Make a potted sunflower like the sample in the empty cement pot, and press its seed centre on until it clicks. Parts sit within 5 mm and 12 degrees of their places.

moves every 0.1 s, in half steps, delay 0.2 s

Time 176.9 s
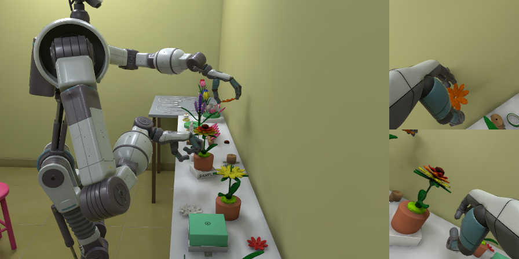C518 R503640575554584498584446496013t524534633i526582635m509554593e439629463 L546593665529594484405531510076t521490653i534394654m509393655e406557733

L502488393501498493500e554528467
L503496392501500493500e558528463
L503504392t501497500m500502499e562532458
L500514392501500498500e564536452
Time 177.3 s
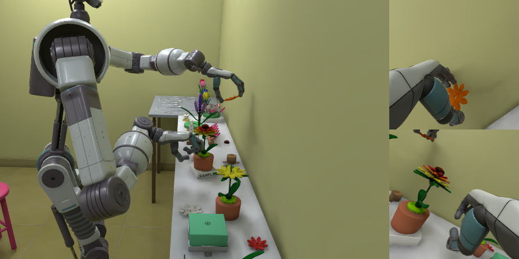C518 R503640575554584498584446496013t524534633i526582635m509554593e439629463 L547585641537592485408539509076t521490653i534394654m509393655e416562728

L500516392501498498500e567534447
L497516392501498498500e565532442
L494524393503498500500e565534437
L496524394503500503500e566530432
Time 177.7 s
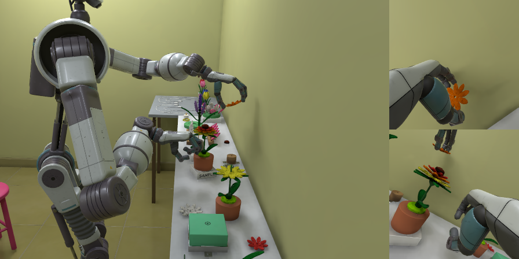C518 R503640575554584498584446496013t524534633i526582635m509554593e439629463 L547587618540591486409541509075t521490653i534394654m509394654e430569718

L496524394505500504500e565526430
L495526395503498505500e564524426
L493526394503498505500e562520421
L493526394503498508500e560518417
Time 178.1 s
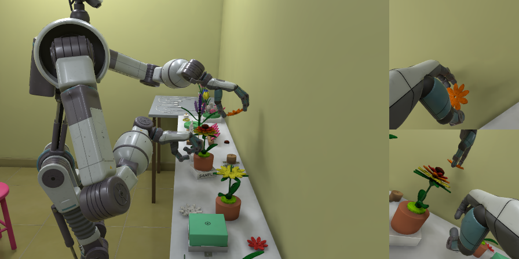C518 R503640575554584498584446496013t524534633i526582635m509554593e439629463 L546592595538592488408539509075t521490653i534394654m509394654e444576704

L492526396503498508500e558516413
L491528397504500511500e555512411
L491528397505500512500e552508408
L490526394504498514500e549506403
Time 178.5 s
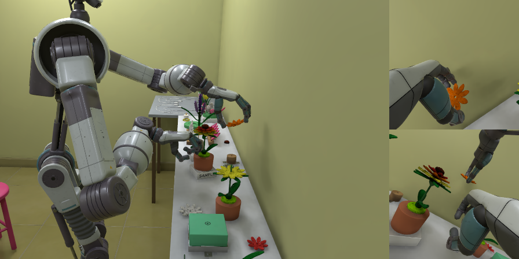C518 R503640575554584498584446496013t524534633i526582635m509554593e439629463 L544598573533594490406534508075t521489653i534395654m509394654e457580686

L489526393504498514500e546504400
L489526396504500517500e543502397
L491528397506500518500e537500395
L491528397504500520500e540478398
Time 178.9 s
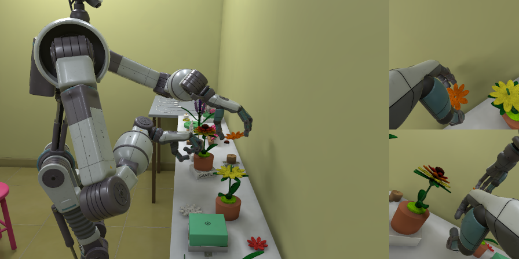C518 R503640575554584498584446496013t524534633i526582635m509554593e439629463 L542603554525597493404525508075t521489653i534395654m509394654e467581665

L491526403504500520500e549438413
L493522413504500520500e548412425
L496518434503498515500e536422439
L496512455502498510500e519458453
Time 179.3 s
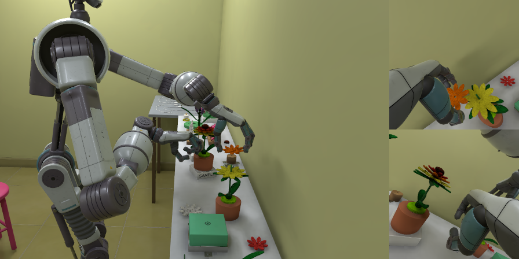C518 R503640575554584498584446496013t524534633i526582635m509554593e439629464 L539610529509600498401509509074t521489653i534395654m509394654e476575644

L497508479500500506500
L498500493
hold
hold
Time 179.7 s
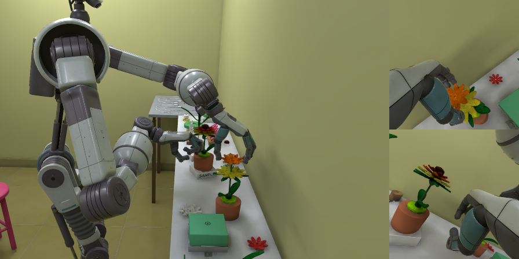C518 R503641575554584498584446496013t524534633i526582635m509554593e439629463 L538613519501600500400501508074t521489653i534395654m509394654e481565634

L500502500
L498506499
L498510499
L498510499
